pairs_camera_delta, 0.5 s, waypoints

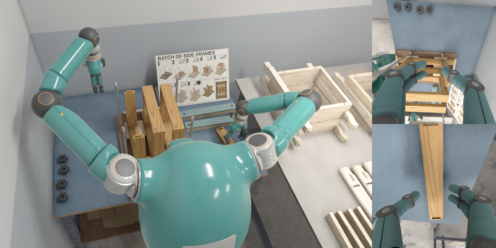R 247 80 1635, -6 66 75, 90 -29 32, 58, tips 0 -38 146, 12 37 147, -12 37 146. L -364 -159 1337, -7 65 76, -25 -75 62, 30, tips 0 24 145, 12 -23 147, -12 -23 147. Base. Camera 1360, 7 -65 -76

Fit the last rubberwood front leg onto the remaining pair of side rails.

R: position x=-2 y=+33 z=+40 rotation rx=+0.6 ry=+0.0 rz=+0.1 grip=+1 thumb thumb_x=+0 thumb_y=-1 thumb_z=+0 index index_x=+0 index_y=+0 index_z=+0 middle middle_x=+0 middle_y=+0 middle_z=+0 | L: position x=+0 y=+0 z=+0 grip=+1 thumb thumb_x=+0 thumb_y=+0 thumb_z=+0 index index_x=+0 index_y=+0 index_z=+0 middle middle_x=+0 middle_y=-1 middle_z=+0 | base forward=+0 left=+0 turn_left=+0.0
